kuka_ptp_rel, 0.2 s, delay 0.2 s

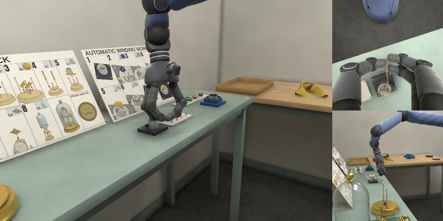R joints 103 22 -116 86 -71 30 74, 790 -72 64, -26 11 -96, 20 98 6, 0, tips 0 -13 159, 15 7 161, -15 10 161. Torso joints 686. Base. Camera 256 433 314, 70 -66 -29, -69 -72 -2

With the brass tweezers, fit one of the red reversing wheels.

PTP_REL {A1 1.47, A2 1.73, A3 -1.85, A4 0.92, A5 0.17, A6 0.79, A7 -2.97}
SET_torso({t1 -1.4})
